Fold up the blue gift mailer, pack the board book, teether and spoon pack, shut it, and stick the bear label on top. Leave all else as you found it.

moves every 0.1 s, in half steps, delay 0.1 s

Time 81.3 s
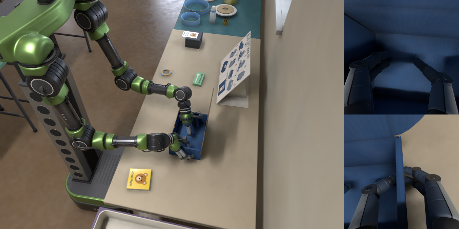C550 R520808439571569484478499402004t500489643i512511646m488511644e391769438 L527811480536593500477509403050t500535646i512467646m488467646e433763533

L494520502t500507501
R507530502498498491500
Rt500506498m500495499 Lt500503501
Ri500492497 Lt500502501
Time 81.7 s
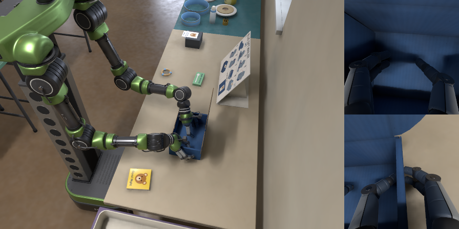C550 R520808439571569483478498402005t500489642i512511646m488511644e392769438 L526810480536593500477509403055t500539646i512467646m488467646e433763533

Rt500505498 Lt500501501
Lt500500501
Lt500499501
R505528503t500504499i500494498m500497499 Lt500498501
R504522505499498493500t500501500i500498500m500499500 Lt500498501
R501512504502498499500t500499500i500501500m500501500 Lt500497501
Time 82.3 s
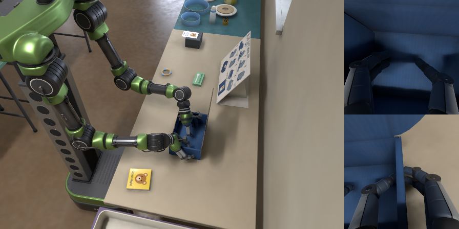C550 R520808439571569483478499402005t500489643i512511646m488511645e392769438 L526810480536593500477509403054t500538646i512467646m488467646e433763533

R501504504503498503500t500498500i500502500m500502500 Lt500497501
R498496504502498506500t500496500i500503500m500503500 Lt500497501
R500494503503500510500t500495500i500504500m500504500 Lt500497500
R498492501503500513500t500487502i500514500m500513501 Lt500496500
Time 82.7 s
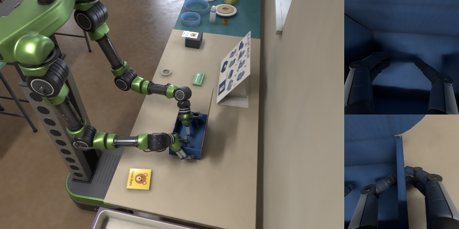C550 R520808439568572485479500402010t500487643i512514646m488514645e393769438 L526811480535594499476508403052t500536646i512467646m488467646e433763533

R498476501503502510500t500487502
R496456501
R488438502t500494501i500504500 Lt500495501
R481430505498502501500
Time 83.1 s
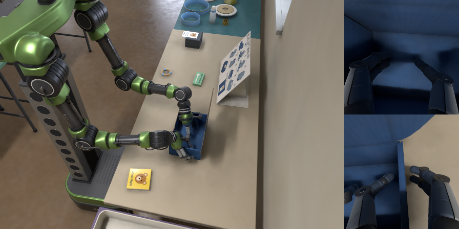C550 R520804439563576486478500402035t500474645i512527646m488526646e395769438 L526811479535594499476508403052t500536646i512467646m488467646e433763533

R472428507m500501500 Lt500494501
R465432505
R461450483500500500500 Lt500494500
R459470461 Lt500494500
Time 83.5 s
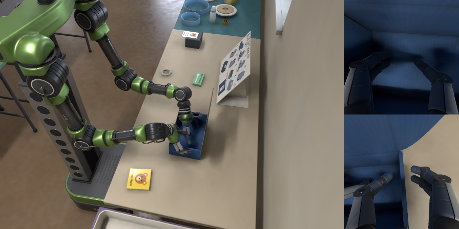C550 R516793440563576485478500403039t500472645i512528646m488527646e393769438 L526811479535594499476508403052t500536646i512467646m488467646e433763533

R471486464 Lt500493500
R485494481
R497500497 Lt500493500
hold
